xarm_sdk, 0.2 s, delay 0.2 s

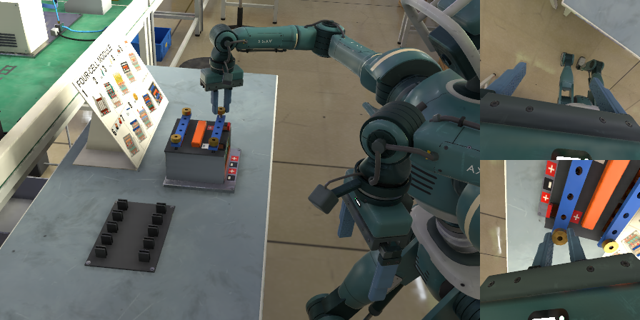R 416 -506 162, 1 -1 -100, 97 25 1, 24. L 328 257 330, 0 0 -100, 0 -100 0, 110. Base. Camera 600 699 824, -17 -81 -57, -98 17 4
right.set_servo_cartesian([416.4, -505.5, 162.4, 179.6, 0.6, 104.3])
right.set_gripper_position(188)
left.set_servo_cartesian([328.4, 256.7, 329.9, 180.0, -0.1, 0.1])
left.set_gripper_position(850)
base.move(0.0, 0.0, 0.0)

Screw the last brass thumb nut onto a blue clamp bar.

right.set_servo_cartesian([414.9, -505.8, 159.3, 178.8, 1.5, 103.8])
right.set_gripper_position(3)
left.set_servo_cartesian([328.4, 256.6, 329.9, 180.0, 0.0, 0.1])
